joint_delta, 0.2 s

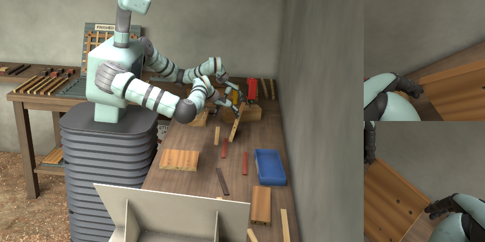R joints 76 24 -70 101 57 -93 124, 495 87 141, 7 27 -96, 100 3 8, 81, tips 13 -11 103, 18 90 104, 3 90 105. L joints 37 42 -19 116 72 -121 107, 515 229 150, -1 -21 -98, -92 -39 9, 81, tips 13 11 103, 17 -89 104, 3 -90 105. Torso joints 238. Base. Camera 566 -1661 893, -14 90 -41, 99 16 2

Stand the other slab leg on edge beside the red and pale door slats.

R500499499500503508490500t500500500i505496501m500500500 L501499500499503506490499t500500500i506506502 B500500500
